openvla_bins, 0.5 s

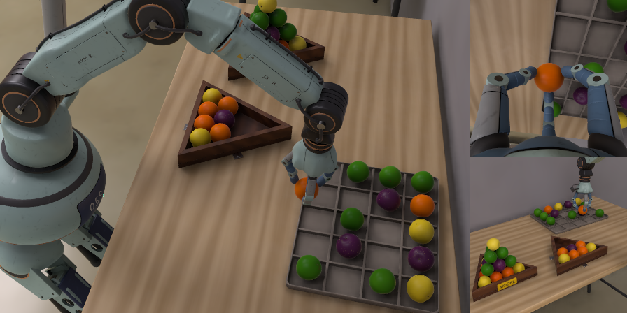R 156 64 1364, -5 61 79, 81 49 -32, 46, tips 0 -30 146, 27 16 146, -27 16 146. Base. Camera 1113, 0 -71 -70

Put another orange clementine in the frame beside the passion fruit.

90 62 190 149 105 115 55 128 128 128 128 128 128 128 128 128 128 128 128
